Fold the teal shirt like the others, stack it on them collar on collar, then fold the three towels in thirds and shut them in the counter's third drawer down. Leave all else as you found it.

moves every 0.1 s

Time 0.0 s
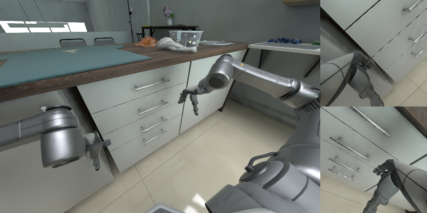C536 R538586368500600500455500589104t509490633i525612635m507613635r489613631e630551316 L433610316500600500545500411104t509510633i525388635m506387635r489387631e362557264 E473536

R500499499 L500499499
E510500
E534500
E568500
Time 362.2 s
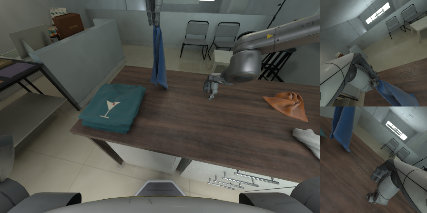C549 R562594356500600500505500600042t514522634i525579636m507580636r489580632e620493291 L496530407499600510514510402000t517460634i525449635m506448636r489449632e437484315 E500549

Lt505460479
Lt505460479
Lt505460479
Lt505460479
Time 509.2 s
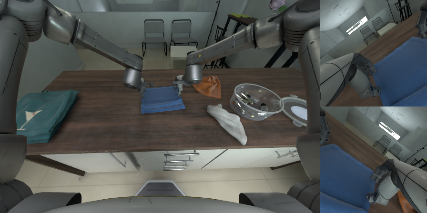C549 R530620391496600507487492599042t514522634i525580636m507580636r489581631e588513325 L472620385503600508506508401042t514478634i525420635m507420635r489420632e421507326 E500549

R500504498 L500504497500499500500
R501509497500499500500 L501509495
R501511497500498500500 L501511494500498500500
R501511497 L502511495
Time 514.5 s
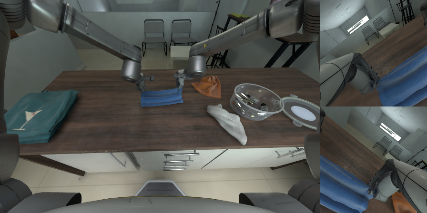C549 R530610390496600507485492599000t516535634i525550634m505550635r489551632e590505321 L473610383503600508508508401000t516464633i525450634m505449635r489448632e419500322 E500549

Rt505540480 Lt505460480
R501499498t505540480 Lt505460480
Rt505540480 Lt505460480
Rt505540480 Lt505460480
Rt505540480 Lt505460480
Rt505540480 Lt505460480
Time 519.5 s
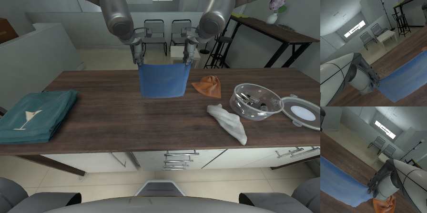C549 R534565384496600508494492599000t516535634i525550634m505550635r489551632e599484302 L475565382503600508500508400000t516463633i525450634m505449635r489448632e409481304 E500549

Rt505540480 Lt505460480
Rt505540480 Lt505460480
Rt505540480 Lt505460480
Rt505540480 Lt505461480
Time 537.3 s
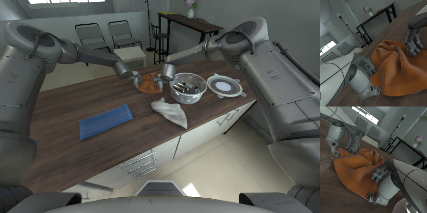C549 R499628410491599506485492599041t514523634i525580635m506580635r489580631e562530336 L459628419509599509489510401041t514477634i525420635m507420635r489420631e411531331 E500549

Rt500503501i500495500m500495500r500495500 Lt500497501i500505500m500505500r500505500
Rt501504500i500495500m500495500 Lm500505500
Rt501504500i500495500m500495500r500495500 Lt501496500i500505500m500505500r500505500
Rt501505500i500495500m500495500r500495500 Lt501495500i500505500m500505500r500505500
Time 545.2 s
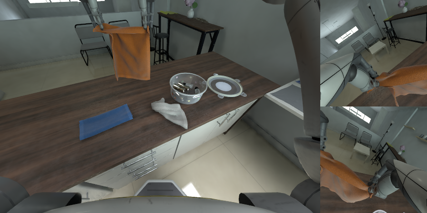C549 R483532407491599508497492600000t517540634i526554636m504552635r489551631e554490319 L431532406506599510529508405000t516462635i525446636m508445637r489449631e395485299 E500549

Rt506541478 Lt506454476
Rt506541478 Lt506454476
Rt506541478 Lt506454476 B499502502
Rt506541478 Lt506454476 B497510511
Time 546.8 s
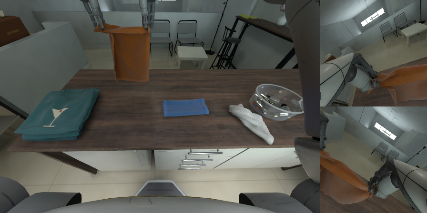C549 R484532407492599508497492600000t517540634i525555636m504552635r489551631e559490319 L432532407506599510529508405000t516462635i525446636m508445637r489449631e399485301 E500549

Rt506541478 Lt506454476
Rt506541478 Lt506454476
Rt506541478 Lt506454476
R501499498t506541478 Lt506454476
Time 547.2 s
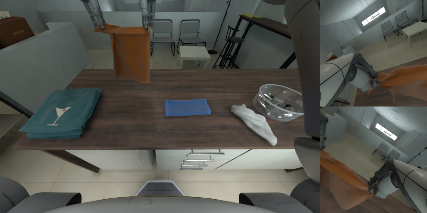C549 R484532407491599507497492600000t517540634i525555636m504552635r489551631e554490319 L432532407505599509529508405000t516462635i525446636m508445638r489449631e395485299 E500549

Rt506541478 Lt506454476
Rt506541478 Lt506454476i493525487
Rt506541478 Lt506454476
Rt506541478 Lt506454476
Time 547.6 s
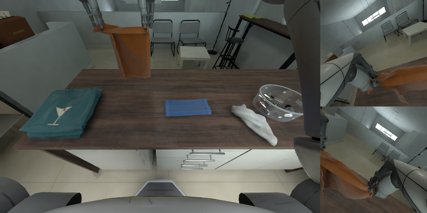C549 R483532407492599508497492600000t517540634i525555636m504552635r489551631e555490319 L431532406506599510529508405000t516462635i525446636m508445638r489449631e395485299 E500549

Rt506541478 Lt506454476
Rt506541478 Lt506454476
Rt506541478 Lt506454476
Rt506541478 Lt506454476
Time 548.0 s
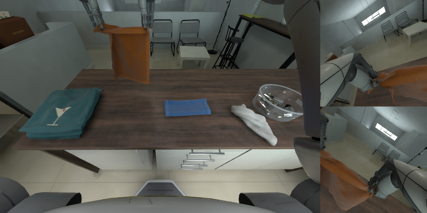C549 R483532407492599508497492600000t517540634i525555636m504552635r489551631e554490319 L431532406505599510529508405000t516462635i525446636m508445638r489449631e395485299 E500549

Rt506541478 Lt506454476
R502500499t506541478 L502499499500498500500t506454476
R502502501t506541478 L502501501500492501500t506454476
R502503503t506541478 L502503503500487501500t506454476
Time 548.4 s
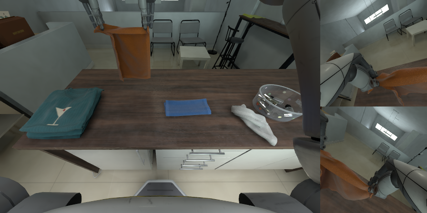C549 R483533407492599508497492600000t517540634i525555636m504552635r489551631e554490319 L431533407504599510536508407000t516462635i525446636m508445638r489449631e397485300 E500549

R502504503t506541478 L502504503500485500500t506454476
R502505503t506541478 L501504503501485500500t506454476
R501504503t506541478 L500503502501485501500t506454476
R501503502t506541478 L500503502500485501500t506454476
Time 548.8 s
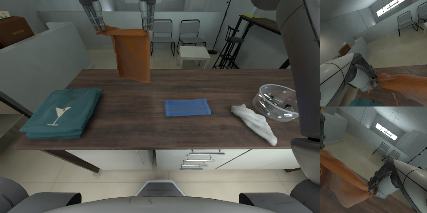C549 R483535409492599507497492600000t517540634i525555636m504552635r489551631e553492320 L431535409502599511556508417000t516462635i525446636m508445638r489449631e403483302 E500549

R501504502t506541478 L501503503500486501500t506454476
R502504503t506541478 L501504503500486501500t506454476
R502504503t506541478 L501504503500485500500t506454476e516509516
R502504503t506541478 L501504503500485500500t506454476
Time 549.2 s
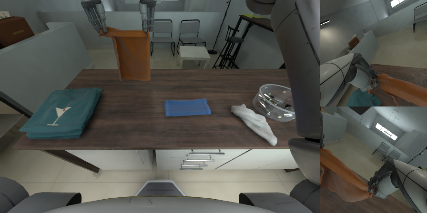C549 R483537411492599507497492600000t517540634i525555636m504552635r489551631e552494321 L431537411500599511572508431000t516462635i525446636m508445638r489449631e410483307 E500549

R501504503t506541478 L500504503500485501500t506454476
R501503502t506541478 L500503502500487501500t506454476
Rt506541478 L501501500t506454476
Rt506541478 Lt506454476
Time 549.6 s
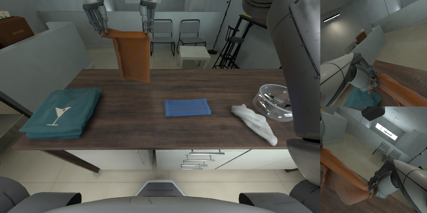C549 R483538412492599507497492600000t517540634i525555636m504552635r489551631e551495322 L430538412498599511581508442000t516462635i525446636m508445638r489449631e416485311 E500549

Rt506541478 Lt506454476
Rt506541478 Lt506454476
Rt506541478 Lt506454476
R502500499t506541478 Lt506454476
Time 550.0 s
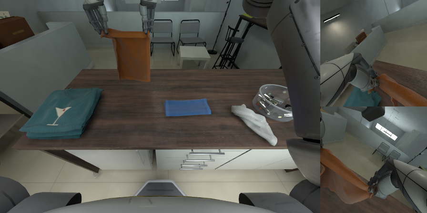C549 R483538412492599508497492600000t517540634i525555636m504552635r489551631e552495322 L430538412498599511581508442000t516462635i525446636m508445638r489449631e416485311 E500549

Rt506541478 Lt506454476
Rt506541478 Lt506454476
Rt506541478 Lt506454476
Rt506541478 Lt506454476
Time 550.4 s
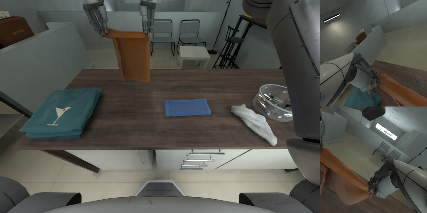C549 R483538412492599508497492600000t517540634i525555636m504552635r489551631e552495322 L430538412498599511581508442000t516462635i525446636m508445638r489449631e416485311 E500549

Rt506541478 Lt506454476
Rt506541478 Lt506454476
Rt506541478 Lt506454476
Rt506541478 Lt506454476
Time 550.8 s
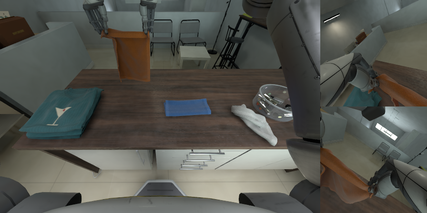C549 R483538412492599508497492600000t517540634i525555636m504552635r489551631e552495322 L430538412498599511581508442000t516462635i525446636m508445638r489449631e416485311 E500549

Rt506541478 Lt506454476
Rt506541478 Lt506454476
Rt506541478 Lt506454476
Rt506541478 Lt506454476
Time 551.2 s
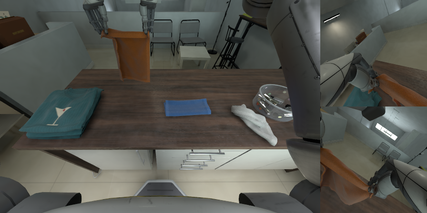C549 R483538412492599508497492600000t517540634i525555636m504552635r489551631e552495322 L430538412498599511581508442000t516462635i525446636m508445638r489449631e416485311 E500549

Rt506541478 Lt506454476
Rt506541478 Lt506454476
Rt506541478 Lt506454476
Rt506541478 Lt506454476
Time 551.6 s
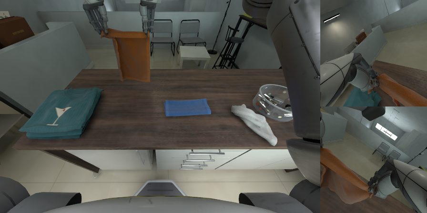C549 R483538412492599508497492600000t517540634i525555636m504552635r489551631e552495322 L430538412498599511581508442000t516462635i525446636m508445638r489449631e416485311 E500549

Rt506541478 Lt506454476
Rt506541478 Lt506454476
Rt506541478 Lt506454476
Rt506541478 Lt506454476
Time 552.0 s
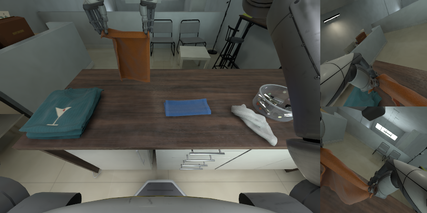C549 R483538412492599508497492600000t517540634i525555636m504552635r489551631e552495322 L430538412498599511581508442000t516462635i525446636m508445638r489449631e416485311 E500549

Rt506541478 Lt506454476
Rt506541478 Lt506454476
Rt506541478 Lt506454476
Rt506541478 Lt506454476
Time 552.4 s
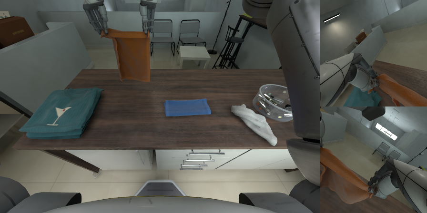C549 R483538412492599508497492600000t517540634i525555636m504552635r489551631e552495322 L430538412498599511581508442000t516462635i525446636m508445638r489449631e416485311 E500549

Rt506541478 Lt506454476
Rt506541478 Lt506454476
Rt506541478 Lt506454476
Rt506541478 Lt506454476
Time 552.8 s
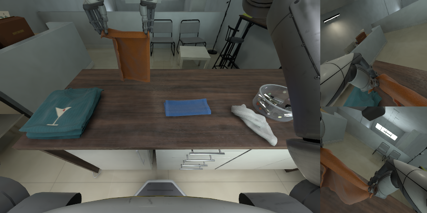C549 R483538412492599508497492600000t517540634i525555636m504552635r489551631e552495322 L430538412498599511581508442000t516462635i525446636m508445638r489449631e416485311 E500549

Rt506541478 Lt506454476
Rt506541478 Lt506454476
Rt506541478 Lt506454476
Rt506541478 Lt506454476
Rt506541478 Lt506454476
Rt506541478 Lt506454476
Rt506541478 Lt506454476
Rt506541478 Lt506454476
Rt506541478 Lt506454476
Rt506541478 Lt506454476
Rt506541478 Lt506454476
Rt506541478 Lt506454476
Rt506541478 Lt506454476
R501500499t506541478 L500500499t506454476
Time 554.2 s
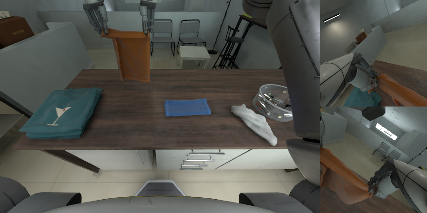C549 R483538412492599508497492600000t517540634i525555636m504552635r489551631e552495322 L430538412498599511581508442000t516462635i525446636m508445638r489449631e416485311 E500549

R499502500t506541478 L499505500500501500500t506454476
R498504500t506541478 L497509501500502500500t506454476
R497505501t506541478 L496511501500503500500t506454476
R497504501t506541478 L496511501500503500500t506454476
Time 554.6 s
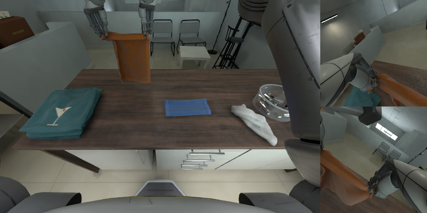C549 R481541413492599507497492600000t517540634i525555636m504552635r489551631e550496323 L429543413498599511579508439000t516462635i525446636m508445638r489449631e414486311 E500549

R498504500t506541478 L497510501501503500500t506454476
R498505500t506541478 L497510500501503500500t506454476
R498505501t506541478 L497509500500503500500t506454476
R497505501t506541478 L496510501500502500500t506454476
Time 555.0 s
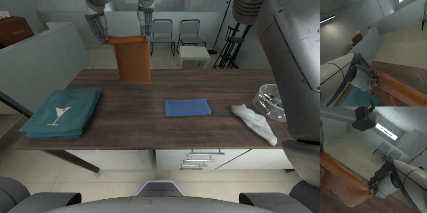C549 R479543414492599507497492600000t517540634i525555636m504552635r489551631e548498324 L427547414499599511576508436000t516462635i525446636m508445638r489449631e411488311 E500549

R497505501t506541478 L496511501500502500500t506454476
R498505501t506541478 L497511501500503501500t506454476
R498505500t506541478 L497509501500503501500t506454476
R498504500t506541478 L497509501500503500500t506454476
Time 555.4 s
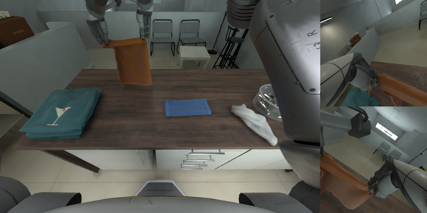C549 R478546415492599507497492600000t517540634i525555636m504552635r489551631e546500324 L426552415499599511574508433000t516462635i525446636m508445638r489449631e409490312 E500549

R497504500t506541478 L496510501500503500500t506454476
R499504500t506541478 L497510500t506454476
R504506498t506541478 L502508498501501500500t506454476
R508506496t506541478 L507506496t506454476
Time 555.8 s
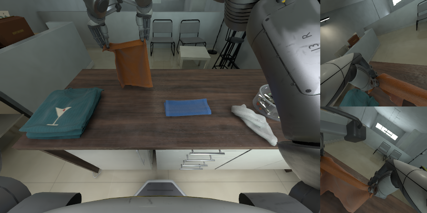C549 R477548416492599507497492600000t517540634i525555636m504552635r489551631e546501325 L425556415500599511572508431000t516462635i525446636m508445638r489449631e408492312 E500549

R511506495t506541478 L509505495t506454476
R511506495t506541478 L509505495t506454476
R510506495t506541478 L508506496t506454476
R509506496t506541478 L507506496t506454476
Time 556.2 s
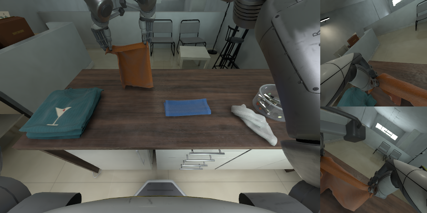C549 R480551414491599508497492600000t517540634i525555636m504552635r489551631e550500325 L429560414500599512572508431000t516462635i525446636m508445638r489449631e408492313 E500549

R509506496t506541478 L508506496t506454476
R510507494t506541478 L508506494t506454476
R511505492t506541478 L509505492t506454476
R511504490t506541478 L510504490t506454476
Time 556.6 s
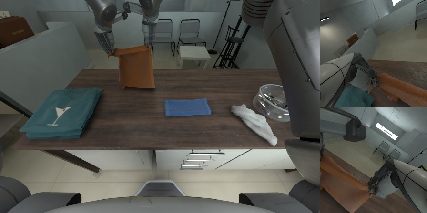C549 R484554412492599508497492600000t517540634i525555636m504552635r489551631e554499324 L432563412500599512572508431000t516462635i525446636m508445638r489449631e409492313 E500549

R511504489t506541478 L510504489t506454476
R511505489t506541478 L509504489t506454476
R511505489t506541478 L509505490t506454476
R511505490t506541478 L510505490t506454476
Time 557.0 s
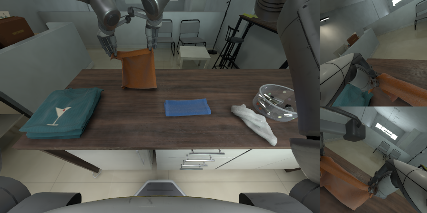C549 R487557408491599508497492600000t517540634i525555636m504552635r489551631e559497323 L436565408500599512572509431000t516462635i525446636m508445638r489449631e410491313 E500549

R511504490t506541478 L510505490t506454476e500505504
R510505488t506541478 L509506488t506454476e497506503
R507509485t506541478 L505509485t506454476e497504501
R504512482t506541478 L503512482t506454476e497501499
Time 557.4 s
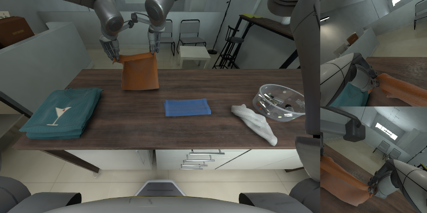C549 R490560403491599508497492600000t517540634i525555636m504552635r489551631e564495322 L438569403500599512572509431000t516462635i525446636m508445638r489449631e409491312 E500549

R503513481t506541478 L502513481t506454476e496501499
R503514481t506541478 L502514480t506454476e497501499
R503514481t506541478e501496497 L502514481t506454476e498501499
R503513481t506541478 L502514481t506454476e498501500
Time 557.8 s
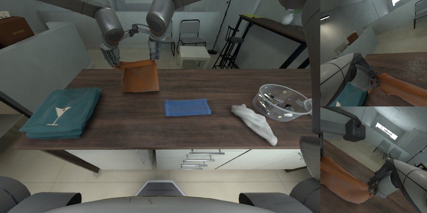C549 R491567396491599508497492600000t517540634i525555636m504552635r489551631e565492320 L439575396500599512572509431000t516462635i525446636m508445638r489449631e407490311 E500549

R503513480t506541478 L501513481t506454476e498501500
R503511483t506541478 L501511483t506454476e499502501
R502506490t506541478 L501505490t506454476e500502502
Rt506541478 Lt506454476e501502502
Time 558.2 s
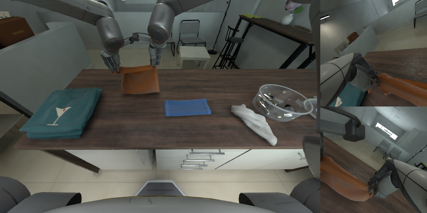C549 R491571391491599508497492600000t517540634i525555636m504552635r489551631e566490318 L440579391500599512572509431000t516462635i525446636m508445638r489449631e406490310 E500549

Rt506541478 Lt506454476
Rt506541478 Lt506454476
Rt506541478 Lt506454476
Rt506541478 Lt506454476
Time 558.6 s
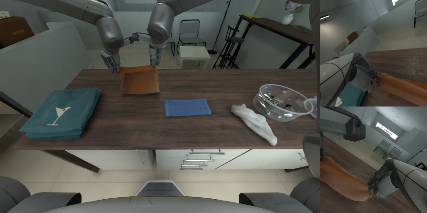C549 R491571391491599508497492600000t517540634i525555636m504552635r489551631e566490318 L440579391500599512572508431000t516462635i525446636m508445638r489449631e406490310 E500549

Rt506541478 Lt506454476
Rt506541478 Lt506454476
Rt506541478 Lt506454476
Rt506541478 Lt506454476
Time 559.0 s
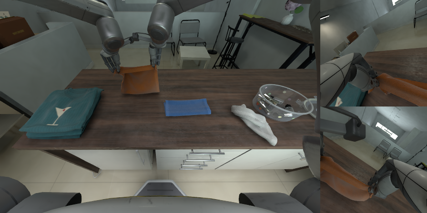C549 R491571391491599508497492600000t517540634i525555636m504552635r489551631e566490318 L440579391500599512572508431000t516462635i525446636m508445638r489449631e406490310 E500549

Rt506541478 Lt506454476
Rt506541478 Lt506454476
Rt506541478 Lt506454476
Rt506541478 Lt506454476
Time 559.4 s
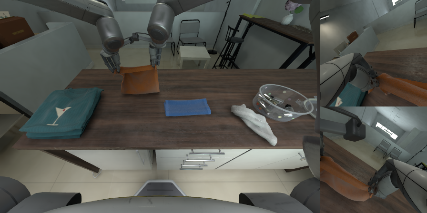C549 R491571391491599508497492600000t517540634i525555636m504552635r489551631e566490318 L440579391500599512572508431000t516462635i525446636m508445638r489449631e406490310 E500549

Rt506541478 Lt506454476
Rt506541478 Lt506454476
Rt506541478 Lt506454476
Rt506541478 Lt506454476
Rt506541478 Lt506454476
R501503495t506541478 L500503495t506454476
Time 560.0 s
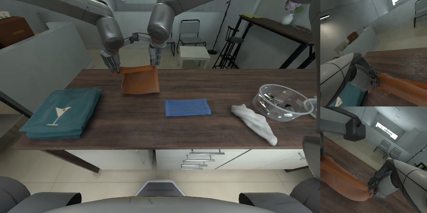C549 R491571391491599508497492600000t517540634i525555636m504552635r489551631e566490318 L440579391500599512572508431000t516462635i525446636m508445638r489449631e406490310 E500549

R501511487t506541478 L500510487500501500500t506454476
R500517480t506541478 L500516480500502500500t506454476
R500519477t506541478 L499518478500503500500t506454476
R500519476t506541478 L499519478t506454476e489510502
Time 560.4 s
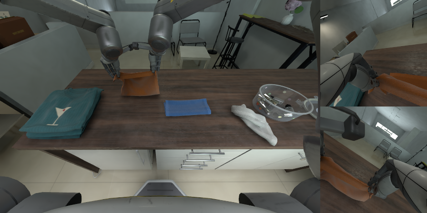C549 R491577384491599508497492600000t517540634i525555636m504552635r489551631e565489318 L439585384500599512570508429000t516462635i525446636m508445638r489449631e404490309 E500549

R500519477t506541478 L499519478500502501500t506454476e487513503
R500520478t506541478 L499519478500502501500t506454476e491511503
R501520478t506541478 L500519478500502500500t506454476e495507502
R501520477t506541478 L500519478499502500500t506454476e497506503
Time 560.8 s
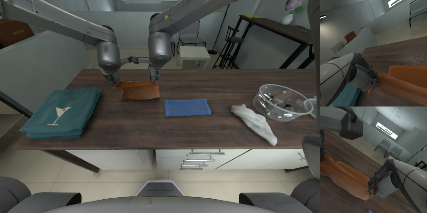C549 R491586375491599508497492600000t517540634i525555636m504552635r489551631e562488317 L439594376500599512568508427000t516462635i525446636m508445638r489449631e400494310 E500549

R501519477t506541478 L500518478499502500500t506454476e497506503
R500519477t506541478 L499518478500502500500t506454476e498505503
R500520477t506541478 L499519478500503501500t506454476
R500520477t506541478 L500519479t506454476
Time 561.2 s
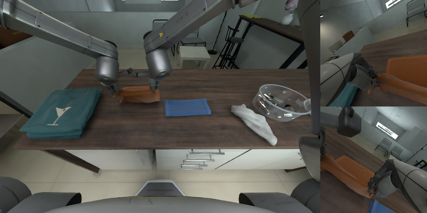C549 R490595366491599508497492600000t517540634i525555636m504552635r489551631e558489318 L438602367501599512565508424000t516462635i525446636m508445638r489449631e399496311 E500549

R501520478t506541478 L500518481500502500500t506454476
R500519478t506541478 L499516483t506454476
R500519478t506541478 L499515483500502500500t506454476
R500520478t506541478 L499516482t506454476
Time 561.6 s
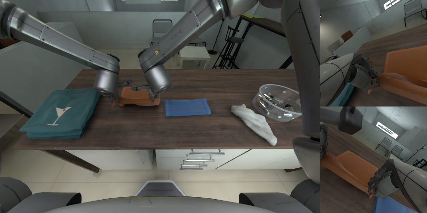C549 R490602358491599508497492600000t517540634i525555636m504552635r489551631e553492320 L438609361501599512564508423000t516462635i525446636m508445638r489449631e398499312 E500549

R500520478t506541478 L499516483500502500500t506454476
R500520479t506541478e486512506 L499516483t506454476
R500520478t506541478 L499515483500502501500t506454476
R500518479t506541478 L500514484t506454476
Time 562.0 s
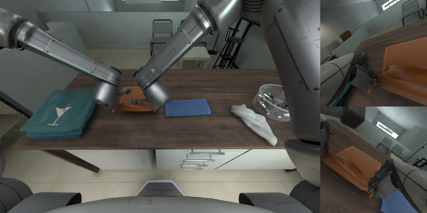C549 R489612348491599508497492600000t517540634i525555636m504552635r489551631e548497323 L437616353501599512561508421000t516462635i525446636m508445638r489449631e398503315 E500549

R501515482t506541478 L501511486t506454476
R502514484t506541478 L501508488t506454476
R502513485t506541478 L500507490t506454476
R501513485t506541478 L500507490t506454476
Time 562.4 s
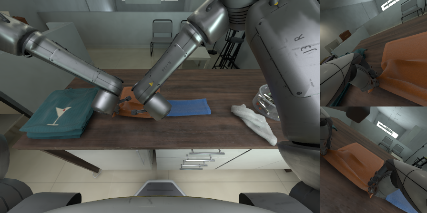C549 R489619342491599508497492600000t517540634i525555636m504552635r489551631e544502325 L437621348501599512561509421000t516462635i525446636m508445638r489449631e398507317 E500549

R501513485t506541478 L500507489t506454476
R502511488t506541478 L501505491t506454476
R502505493t506541478 L501502495t506454476
Rt506541478 Lt506454476
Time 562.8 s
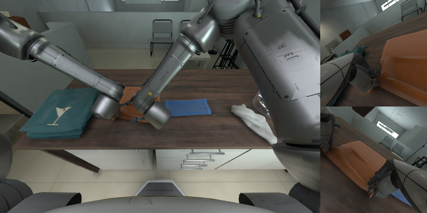C549 R489623337491599508497492600000t517540634i525555636m504552635r489551631e541506327 L437623345501599512561508421000t516462635i525446636m508445638r489449631e399509319 E500549

Rt506541478 Lt506454476
Rt506541478 Lt506454476
Rt505537481i494477488m502490494r500502500 L500498499500500500500t506458479i494522489m497514491r500498500
Rt501518492i498494496m502504499r500511501 Lt502478490i499502498m498500496r500491501
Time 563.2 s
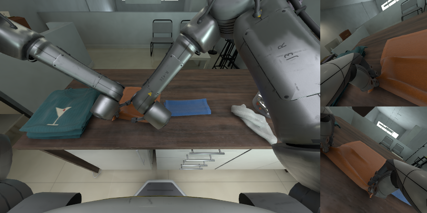C549 R489623337491599508497492600000t517540634i525555636m508553635r489552631e541506327 L437623345501599511561508421000t516462635i525445636m508445637r489447631e399509319 E500549

Rt498492499i500515500m501516500r500521502 Lt499504498i501483501m499483498r500479501
Rt497480500i500521500m499520500r500524501 Lt497517499i501477500m499479499r500475501
Rt496477501i499521499m499518500r500515499 L501499500500500500500t496521500i499478499m499483498r500484500
Rt498486501i499514499m500514500r500509498 Lm499489500r500490499
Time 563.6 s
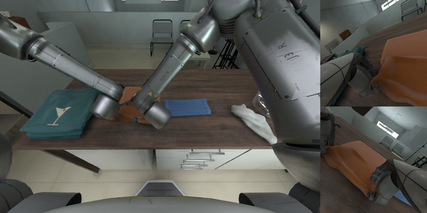C549 R489623337492599508497492600038t514522634i525577635m506575635r489577632e541506327 L437623345502599511561508421038t514477634i526422636m507423635r489423632e399509318 E500549

Rt499496500i500505499m500507500 Lt499505500i499496499
Rt500501500i500501500r500503500 Lm500498500
Lt500499500i500501500
Lt500499500
hold
L501498499
